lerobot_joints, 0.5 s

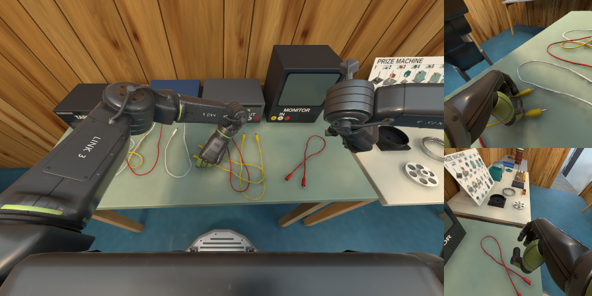R joints 122 59 -120 134 -106 112 -3, 387 -341 981, 40 -8 -91, -20 -98 0, 7, tips 18 31 107, 18 63 108, 6 43 75, -10 40 66, -22 39 60. L joints 88 -1 -116 69 -69 106 53, 412 77 816, 15 37 -92, 93 -38 0, 7, tips 18 -32 106, 18 -63 108, 7 -43 74, -10 -40 66, -21 -39 60. Torso joints 368. Base. Head 0 54. Camera 95 -2 1327, 59 0 -81, 0 -100 0
{"right_j1.pos": 122.0, "right_j2.pos": 58.9, "right_j3.pos": -119.8, "right_j4.pos": 133.9, "right_j5.pos": -106.1, "right_j6.pos": 112.2, "right_j7.pos": -3.3, "right_grip.pos": 7, "right_thumb_x.pos": 17.6, "right_thumb_y.pos": 31.5, "right_thumb_z.pos": 106.6, "right_index_x.pos": 17.8, "right_index_y.pos": 63.0, "right_index_z.pos": 108.1, "right_middle_x.pos": 6.3, "right_middle_y.pos": 43.5, "right_middle_z.pos": 74.5, "right_ring_x.pos": -10.0, "right_ring_y.pos": 40.2, "right_ring_z.pos": 65.8, "right_little_x.pos": -21.6, "right_little_y.pos": 38.9, "right_little_z.pos": 59.8, "left_j1.pos": 88.4, "left_j2.pos": -0.9, "left_j3.pos": -115.7, "left_j4.pos": 69.0, "left_j5.pos": -68.8, "left_j6.pos": 106.5, "left_j7.pos": 53.3, "left_grip.pos": 7, "left_thumb_x.pos": 17.9, "left_thumb_y.pos": -31.5, "left_thumb_z.pos": 106.0, "left_index_x.pos": 18.1, "left_index_y.pos": -62.5, "left_index_z.pos": 107.7, "left_middle_x.pos": 6.6, "left_middle_y.pos": -43.5, "left_middle_z.pos": 74.1, "left_ring_x.pos": -9.7, "left_ring_y.pos": -39.8, "left_ring_z.pos": 66.1, "left_little_x.pos": -21.1, "left_little_y.pos": -38.8, "left_little_z.pos": 59.8, "t1.pos": 368.0, "forward.pos": 0.0, "left.pos": 0.0, "turn_left.pos": 0.0, "pan.pos": 0.0, "tilt.pos": 53.9}

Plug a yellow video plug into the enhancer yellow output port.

{"right_j1.pos": 122.0, "right_j2.pos": 58.9, "right_j3.pos": -119.7, "right_j4.pos": 134.0, "right_j5.pos": -106.1, "right_j6.pos": 112.2, "right_j7.pos": -3.3, "right_grip.pos": 7, "right_thumb_x.pos": 17.7, "right_thumb_y.pos": 31.6, "right_thumb_z.pos": 106.6, "right_index_x.pos": 17.8, "right_index_y.pos": 62.8, "right_index_z.pos": 108.0, "right_middle_x.pos": 6.3, "right_middle_y.pos": 43.6, "right_middle_z.pos": 74.8, "right_ring_x.pos": -10.0, "right_ring_y.pos": 40.3, "right_ring_z.pos": 65.4, "right_little_x.pos": -20.8, "right_little_y.pos": 39.2, "right_little_z.pos": 59.0, "left_j1.pos": 88.2, "left_j2.pos": -0.9, "left_j3.pos": -115.8, "left_j4.pos": 68.9, "left_j5.pos": -68.9, "left_j6.pos": 106.3, "left_j7.pos": 53.3, "left_grip.pos": 0, "left_thumb_x.pos": 17.9, "left_thumb_y.pos": -36.0, "left_thumb_z.pos": 106.3, "left_index_x.pos": 19.2, "left_index_y.pos": -54.5, "left_index_z.pos": 107.7, "left_middle_x.pos": 6.6, "left_middle_y.pos": -43.5, "left_middle_z.pos": 74.2, "left_ring_x.pos": -9.7, "left_ring_y.pos": -39.8, "left_ring_z.pos": 65.9, "left_little_x.pos": -20.9, "left_little_y.pos": -38.7, "left_little_z.pos": 59.9, "t1.pos": 367.9, "forward.pos": 0.1, "left.pos": 0.0, "turn_left.pos": 0.0, "pan.pos": -0.1, "tilt.pos": 53.9}
